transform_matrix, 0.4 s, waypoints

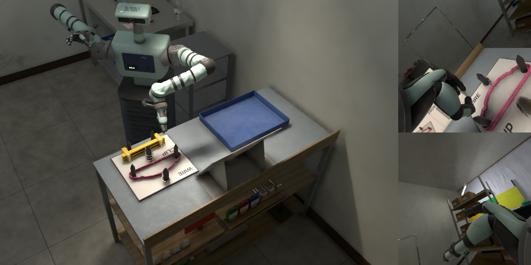R 406 -179 1411, 80 60 -6, 54 -67 51, 81, tips 13 -10 103, 18 89 104, 3 90 105. L 558 237 1040, 10 1 -100, -87 -49 -9, 8, tips 15 -25 91, 15 -54 92, 5 -37 62. Base. Camera 1881 590 2349, -71 -9 -69, -14 99 2
right matrix: -0.266 0.537 0.801 0.406 0.438 -0.673 0.597 -0.179 0.859 0.509 -0.056 1.411; gripper: 0.081; thumb: 0.013 -0.010 0.103; index: 0.018 0.089 0.104; middle: 0.003 0.090 0.105
left matrix: 0.488 -0.867 0.098 0.558 -0.872 -0.489 0.014 0.237 0.036 -0.092 -0.995 1.040; gripper: 0.008; thumb: 0.015 -0.025 0.091; index: 0.015 -0.054 0.092; middle: 0.005 -0.037 0.062
base: 0.000 0.000 0.000

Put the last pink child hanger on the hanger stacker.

right matrix: -0.265 0.537 0.801 0.407 0.438 -0.673 0.596 -0.179 0.859 0.508 -0.057 1.411
left matrix: 0.491 -0.867 0.087 0.555 -0.871 -0.491 0.015 0.237 0.030 -0.083 -0.996 1.042; thumb: 0.015 -0.026 0.091
